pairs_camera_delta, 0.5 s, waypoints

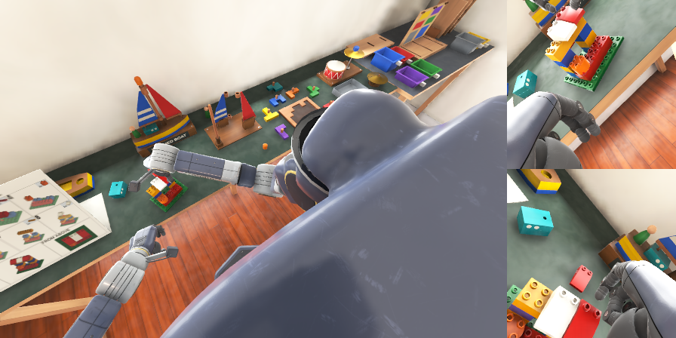R -344 25 695, -2 49 87, -81 -52 27, 37, tips 15 11 113, 15 82 113, 6 44 76, -10 41 63, -21 39 58. L -321 256 638, 0 50 87, 38 80 -46, 42, tips 15 -18 124, 24 -75 125, 6 -76 125, -10 -41 66, -21 -39 60. Base. Camera 725, 0 -50 -87

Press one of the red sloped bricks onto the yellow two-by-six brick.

R: position x=+25 y=+17 z=-4 rotation rx=+4.5 ry=-6.6 rz=+2.7 grip=-1 thumb thumb_x=+0 thumb_y=-1 thumb_z=+0 index index_x=+0 index_y=+0 index_z=+0 middle middle_x=+0 middle_y=+0 middle_z=-1 ring ring_x=+0 ring_y=+0 ring_z=+3 little little_x=+1 little_y=+0 little_z=+1 | L: position x=+0 y=+0 z=+0 rotation rx=+0.0 ry=+0.0 rz=-0.1 grip=+1 thumb thumb_x=+0 thumb_y=+0 thumb_z=+0 index index_x=+0 index_y=+0 index_z=+0 middle middle_x=+0 middle_y=-1 middle_z=+0 ring ring_x=+0 ring_y=+0 ring_z=+0 little little_x=-1 little_y=+0 little_z=+0 | base forward=+0 left=+0 turn_left=+0.0
